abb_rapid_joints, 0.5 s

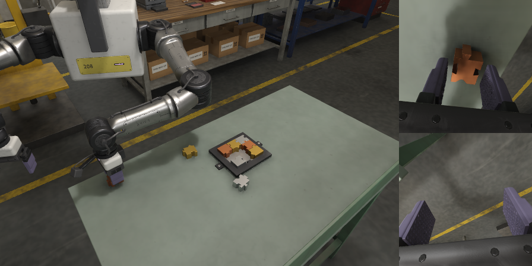R joints 85 47 -86 102 -93 91 -125, 529 -240 99, 0 0 -100, 0 -100 0, 94. L joints 82 20 -92 89 83 -86 9, 541 40 36, 0 1 -100, -88 -48 0, 46. Torso joints 280. Base. Camera 1139 226 690, -75 12 -65, 16 99 0
T_ROB_R: MoveAbsJ [85.1,47.2,-85.9,102.3,-93.1,91.2,-125.1], vmax, fine, tool0;
T_ROB_R: g_MoveTo 94.0;
T_ROB_L: MoveAbsJ [82.3,19.9,-91.7,89.1,82.8,-86.0,8.6], vmax, fine, tool0;
T_ROB_L: g_MoveTo 46.2;
Set_torso [280.1];
Set_base [0.0,0.0,0.0];

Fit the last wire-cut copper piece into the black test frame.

T_ROB_L: MoveAbsJ [81.5,19.9,-92.1,89.2,81.6,-85.1,8.8], vmax, fine, tool0;
T_ROB_L: g_MoveTo 3.2;
